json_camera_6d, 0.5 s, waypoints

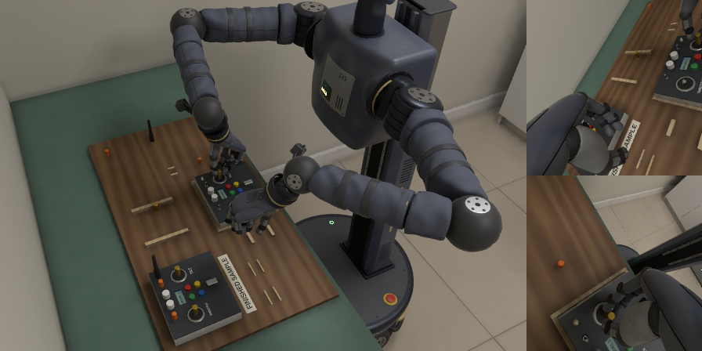R -116 -15 1378, -20 85 48, 59 -28 75, 8, tips 15 34 124, 24 55 125, 7 57 125, -10 40 66, -21 39 59. L -28 116 1148, -1 72 69, 98 13 -12, 23, tips 15 -28 125, 23 -66 126, 7 -66 125, -10 -40 66, -22 -39 60. Base. Camera 1018, 1 -72 -69
{"right": {"position": [-0.116, -0.015, 1.378], "rotation": [-0.780, -0.440, 0.446, 0.592, -0.284, 0.754], "gripper": 0.008, "thumb": [0.015, 0.034, 0.124], "index": [0.024, 0.055, 0.125], "middle": [0.007, 0.057, 0.125], "ring": [-0.010, 0.040, 0.066], "little": [-0.021, 0.039, 0.059]}, "left": {"position": [-0.028, 0.116, 1.148], "rotation": [0.180, -0.678, 0.713, 0.984, 0.132, -0.123], "gripper": 0.023, "thumb": [0.015, -0.028, 0.125], "index": [0.023, -0.066, 0.126], "middle": [0.007, -0.066, 0.125], "ring": [-0.010, -0.040, 0.066], "little": [-0.022, -0.039, 0.060]}, "base": [0.000, 0.000, 0.000]}

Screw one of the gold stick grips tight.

{"right": {"position": [-0.116, -0.015, 1.377], "rotation": [-0.468, -0.617, 0.633, 0.837, -0.079, 0.542], "gripper": 0.000, "thumb": [0.017, 0.049, 0.119], "index": [0.023, 0.049, 0.123], "middle": [0.006, 0.048, 0.122], "ring": [-0.010, 0.040, 0.063], "little": [-0.020, 0.039, 0.056]}, "left": {"position": [-0.028, 0.115, 1.148], "rotation": [0.180, -0.678, 0.713, 0.984, 0.131, -0.123], "gripper": 0.023, "thumb": [0.015, -0.028, 0.125], "index": [0.023, -0.066, 0.126], "middle": [0.007, -0.067, 0.125], "ring": [-0.010, -0.040, 0.066], "little": [-0.021, -0.039, 0.060]}, "base": [0.000, 0.000, 0.000]}
